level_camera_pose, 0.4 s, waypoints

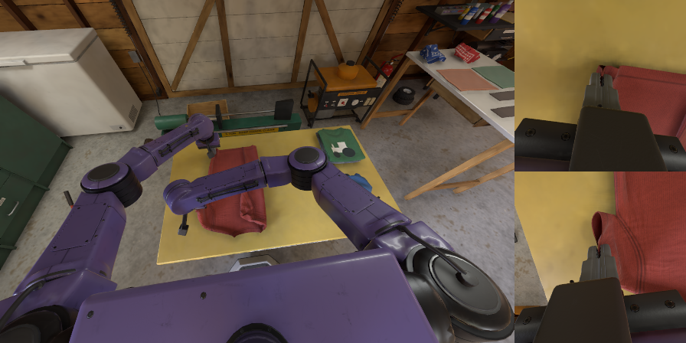R -234 623 239, -16 95 25, 98 12 16, 4. L -215 652 527, -3 98 21, 99 0 13, 3. Base. Head -8 58. Camera 687, 0 85 53, 100 0 0
R442656310484595525598512516004 L446663382497598521599500513003 B500500500 E500500

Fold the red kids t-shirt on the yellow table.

R452644311479593530597516518005 L451658382496597525599500513005
